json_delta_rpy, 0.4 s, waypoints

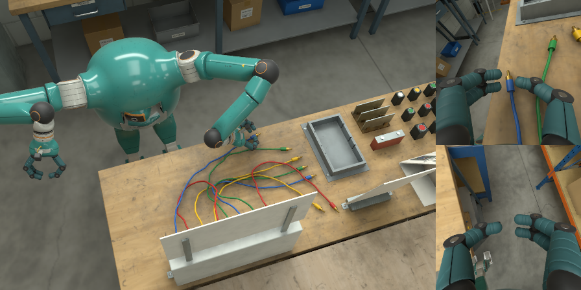R 396 -369 1099, 49 -30 -82, -27 -95 18, 18, tips 0 -18 129, 12 17 131, -12 17 130. L 363 404 933, -19 80 -57, 97 5 -25, 20, tips 0 19 130, 12 -18 131, -12 -18 131. Base. Camera 1156 -19 2390, -47 16 -87, 31 95 0

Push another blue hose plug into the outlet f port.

{"right": {"position": {"x": 0.5, "y": 0.0, "z": -0.2}, "grip": 0.15, "thumb": {"thumb_x": 0.0, "thumb_y": -0.1, "thumb_z": 0.3}, "index": {"index_x": 0.0, "index_y": -0.1, "index_z": -0.4}, "middle": {"middle_x": 0.0, "middle_y": -0.2, "middle_z": -0.1}}, "left": {"position": {"x": -0.7, "y": 0.1, "z": -22.1}, "rotation": {"roll": -0.3, "pitch": -0.4, "yaw": 3.8}, "grip": 0.17, "thumb": {"thumb_x": 0.0, "thumb_y": 1.1, "thumb_z": -0.1}, "index": {"index_x": 0.0, "index_y": -1.2, "index_z": 0.0}, "middle": {"middle_x": 0.0, "middle_y": -1.3, "middle_z": 0.0}}, "base": {"forward": 0.2, "left": 0.0, "turn_left": 0.0}}
